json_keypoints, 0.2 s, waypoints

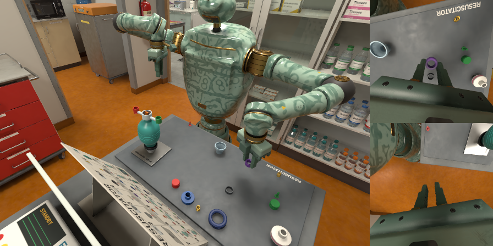R 332 -149 270, 0 0 -100, 94 34 0, 18. L 422 393 112, -11 6 -99, 41 91 1, 28. Base. Camera 925 489 625, -62 -49 -61, -63 77 2
{"right": {"points": [331.9, -148.2, 390.2, 314.3, -155.1, 270.2, 350.2, -142.0, 270.2]}, "left": {"points": [435.3, 385.7, 231.3, 432.1, 415.0, 112.5, 412.3, 370.9, 112.0]}, "base": [0.0, 0.0, 0.000]}

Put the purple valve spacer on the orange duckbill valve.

{"right": {"points": [332.1, -148.5, 390.6, 314.6, -155.3, 270.5, 350.5, -142.2, 270.6]}, "left": {"points": [452.6, 337.5, 255.3, 453.1, 364.9, 136.2, 428.0, 326.1, 136.2]}}
